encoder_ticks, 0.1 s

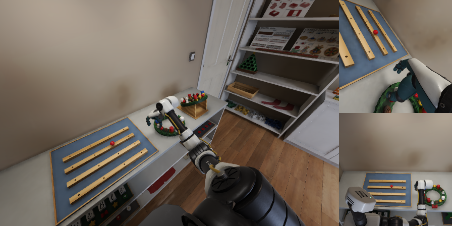R joints 29 31 93 49 -86 -25, 544 -359 923, 0 0 -100, 87 50 0, 65, tips 15 7 124, 24 86 126, 6 87 126, -10 41 66, -21 39 59. Torso joints 359. Base. Camera 71 -63 1473, 58 -53 -63, -66 -75 2
2373,2405,3101,2604,1073,1767,65,15,7,124,24,86,126,6,87,126,-10,41,66,-21,39,59,359,0,0,2048

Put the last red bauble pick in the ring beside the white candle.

2400,2287,3112,2472,1041,1799,65,15,6,124,24,86,125,6,87,125,-10,40,65,-21,39,59,359,0,0,2048
